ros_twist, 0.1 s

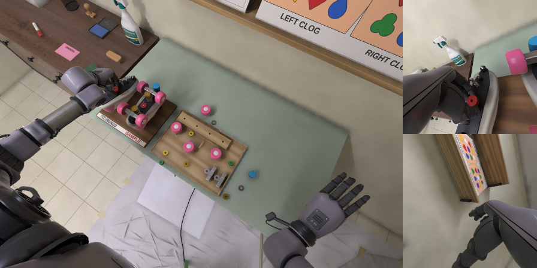R 444 -255 299, 75 -49 -44, 58 16 80, 96, tips 15 -12 123, 26 105 124, 5 106 125, -16 106 122, -40 102 103. L 419 615 139, 1 0 -100, -87 -49 0, 19, tips 15 -27 124, 22 -61 126, 5 -60 125, -11 -40 64, -27 -38 57. Base. Head 33 69. Camera 207 30 869, 30 20 -93, 54 -84 0

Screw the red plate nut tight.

right_twist: {linear: {x: 0.000, y: 0.000, z: 0.000}, angular: {x: 0.00, y: 0.00, z: 0.00}}
right_gripper: {position: 0.096}
right_thumb: {thumb_x: 0.000, thumb_y: 0.000, thumb_z: 0.000}
right_index: {index_x: 0.000, index_y: 0.000, index_z: 0.000}
right_middle: {middle_x: 0.000, middle_y: 0.000, middle_z: 0.000}
right_ring: {ring_x: 0.000, ring_y: 0.000, ring_z: 0.000}
right_little: {little_x: 0.000, little_y: 0.000, little_z: 0.000}
left_twist: {linear: {x: 0.000, y: 0.002, z: 0.008}, angular: {x: 0.00, y: 0.00, z: 0.00}}
left_gripper: {position: 0.004}
left_thumb: {thumb_x: -0.012, thumb_y: 0.072, thumb_z: 0.016}
left_index: {index_x: 0.009, index_y: -0.046, index_z: 0.016}
left_middle: {middle_x: 0.000, middle_y: -0.022, middle_z: 0.008}
left_ring: {ring_x: 0.000, ring_y: -0.001, ring_z: 0.016}
left_little: {little_x: -0.001, little_y: 0.000, little_z: 0.016}
cmd_vel: {linear: {x: 0.000, y: 0.000}, angular: {z: 0.00}}
head: {pan: 0.00, tilt: 0.00}
